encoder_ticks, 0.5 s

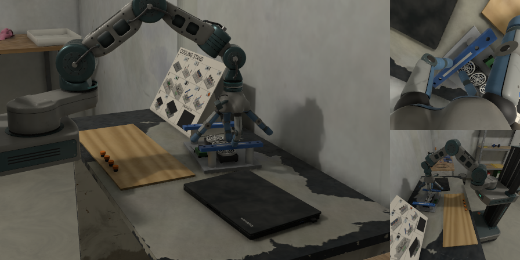R joints -20 48 45 83 2 50 -102, 621 -165 96, 0 -3 -100, 30 95 -3, 26, tips 0 -20 156, 124 0 138, 0 26 157, -124 0 138. Torso joints 579. Base. Camera -310 -1392 641, 51 80 -32, 84 -54 1
1818,2590,2566,2995,2076,2622,889,26,0,-20,156,124,0,138,0,26,157,-124,0,138,579,0,0,2048

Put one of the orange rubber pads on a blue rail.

1825,2581,2517,2991,2079,2675,889,43,0,-31,158,123,0,139,0,31,157,-124,0,139,579,0,0,2048
